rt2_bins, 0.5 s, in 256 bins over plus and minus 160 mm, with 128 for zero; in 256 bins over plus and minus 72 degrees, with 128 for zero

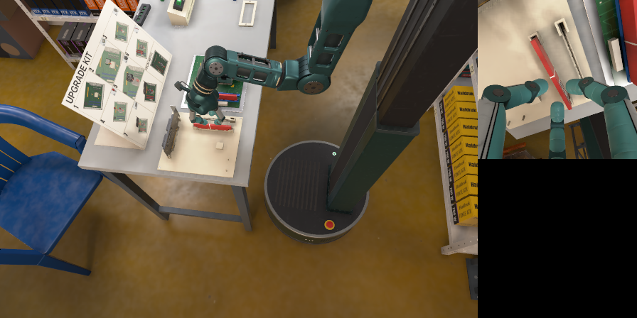R 424 73 71, -4 -2 -100, -80 -60 4, 27, tips 0 -22 152, 18 11 152, -19 11 152. Base. Camera 158 593 968, 15 -39 -91, -98 -18 -9

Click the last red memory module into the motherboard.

0 129 132 118 129 125 121 209 128 128 128 128 128 128 128 128 128 128 128 128
